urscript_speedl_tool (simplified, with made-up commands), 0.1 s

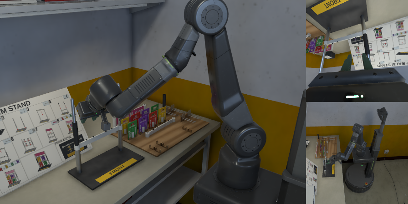R -229 459 941, -40 70 58, -82 0 -57, 32. Base. Camera 708, 0 38 92, 100 -1 0

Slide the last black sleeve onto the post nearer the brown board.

speedl(in_tool([-0.024, -0.223, -0.009, -0.23, 0.33, -0.17]), a=5)
rq_move(182)
set_base([0.000, 0.000, 0.00])
